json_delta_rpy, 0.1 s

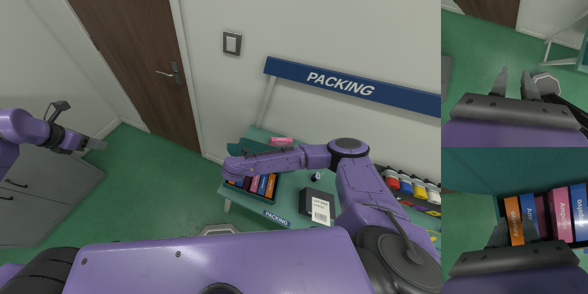R 413 -100 80, 38 -18 -91, -43 -90 0, 33. L 447 418 303, 39 -18 -91, -42 -91 0, 30. Base. Camera 121 -4 742, 54 -3 -84, -6 -100 0

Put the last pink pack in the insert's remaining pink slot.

{"right": {"position": {"x": 0.2, "y": -4.6, "z": 21.2}, "rotation": {"roll": 0.0, "pitch": 0.0, "yaw": -0.5}}}
